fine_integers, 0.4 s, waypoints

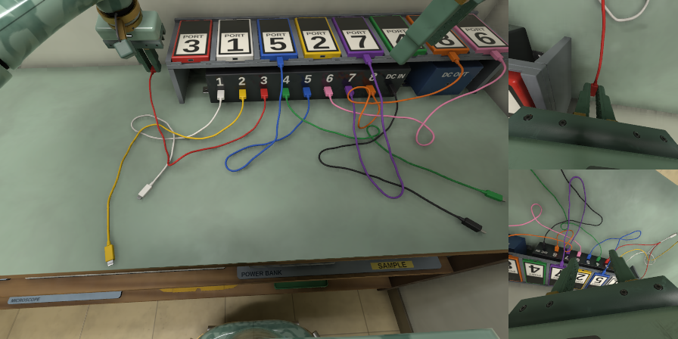R 462 -210 1072, 22 15 -96, -56 83 0, 55. L 712 210 889, 27 -1 -96, 5 100 0, 11. Base. Head -3 57. Camera 197 -3 1223, 54 -3 -84, -5 -100 0
46242,-21046,107216,-8505,27514,1142,5533,71179,20958,88877,774,28674,-66,1131,0,0,0,-491,9992

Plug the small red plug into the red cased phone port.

46252,-21070,107180,-8505,27516,1134,5533,61946,13766,97780,168,28578,60,32,1,-3,-1,-478,9982
